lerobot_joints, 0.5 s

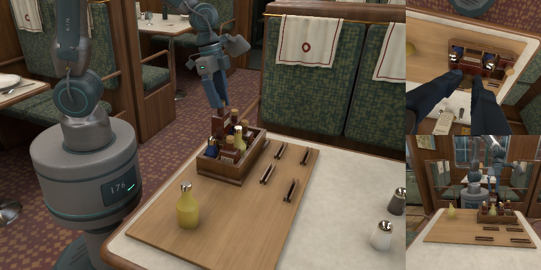R joints -37 2 124 -13 41 42, 404 237 211, 28 2 -96, -7 100 0, 24. Torso joints 49. Base. Camera 901 -526 619, -52 69 -50, 80 60 -1
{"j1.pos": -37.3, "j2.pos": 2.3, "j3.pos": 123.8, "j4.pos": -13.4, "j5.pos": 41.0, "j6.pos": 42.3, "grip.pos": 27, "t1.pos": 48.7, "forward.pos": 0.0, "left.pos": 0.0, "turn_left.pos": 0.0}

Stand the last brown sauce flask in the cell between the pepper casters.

{"j1.pos": -37.4, "j2.pos": 4.8, "j3.pos": 126.7, "j4.pos": -15.5, "j5.pos": 35.5, "j6.pos": 45.4, "grip.pos": 18, "t1.pos": 48.7, "forward.pos": 0.0, "left.pos": 0.3, "turn_left.pos": 0.0}
